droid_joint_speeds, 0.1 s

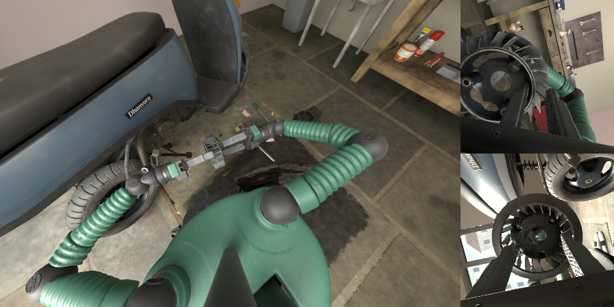R joints 101 74 64 121 15 67 -33, 350 -203 501, 18 98 0, 0 0 -100, 67. L joints 54 102 87 129 -21 26 -19, 338 -124 546, -17 -98 1, -49 9 87, 26. Torso joints 89. Camera 84 -38 1056, 38 -26 -89, -58 -82 0

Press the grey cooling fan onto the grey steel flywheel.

[-0.01, 0.01, -0.01, -0.02, 0.00, 0.01, 0.00, 0.39, 0.00, 0.00, 0.00, 0.00, 0.00, 0.00, 0.00, 1.00, 0.000]
